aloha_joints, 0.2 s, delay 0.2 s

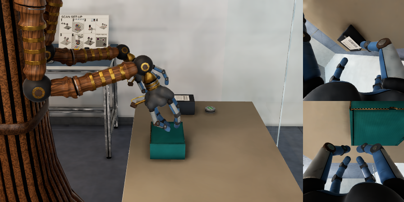R joints 3 -9 -22 111 -11 -79 -28, 559 -93 964, 42 0 -91, 63 71 30, 34, tips 0 -27 179, 26 0 179, 0 27 179, -27 0 179. L joints 11 -22 20 109 35 -50 -40, 508 438 935, 72 0 -70, -70 -1 -72, 63, tips 0 41 179, 146 0 157, 0 -41 179, -144 0 160. Torso joints 639. Base. Camera 518 -1684 1702, -3 93 -37, 100 3 0
[0.195, -0.384, 0.341, 1.902, 0.608, -0.864, -0.693, 0.32, 0.000, 0.041, 0.179, 0.146, 0.000, 0.157, 0.000, -0.041, 0.179, -0.144, 0.000, 0.160, 0.045, -0.158, -0.377, 1.946, -0.190, -1.382, -0.484, 0.17, 0.000, -0.027, 0.179, 0.026, 0.000, 0.179, 0.000, 0.027, 0.179, -0.027, 0.000, 0.179, 0.639, 0.000, 0.000, 0.000]

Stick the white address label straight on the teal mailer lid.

[0.171, -0.380, 0.349, 1.802, 0.726, -0.730, -0.807, 0.18, 0.000, 0.026, 0.179, 0.146, 0.000, 0.157, 0.000, -0.026, 0.179, -0.146, 0.000, 0.157, 0.045, -0.158, -0.377, 1.946, -0.189, -1.382, -0.484, 0.17, 0.000, -0.027, 0.179, 0.026, 0.000, 0.179, 0.000, 0.027, 0.179, -0.026, 0.000, 0.179, 0.639, 0.000, 0.000, 0.000]
